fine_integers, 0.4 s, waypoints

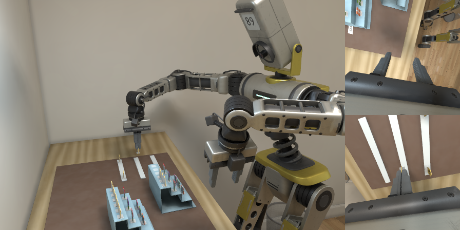R 468 -360 95, 0 0 -100, 98 -18 0, 0. L 444 242 221, -9 -33 -94, -98 18 3, 52. Base. Camera 856 816 605, -41 -86 -29, -90 43 -2
46812,-36049,9485,24113,20125,88,29,44412,24245,22069,18238,-21779,2881,5226,0,0,0

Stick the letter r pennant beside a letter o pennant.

48159,-21788,13258,24025,20231,88,16,44439,24278,22080,18235,-21776,2884,5226,16,3,-1
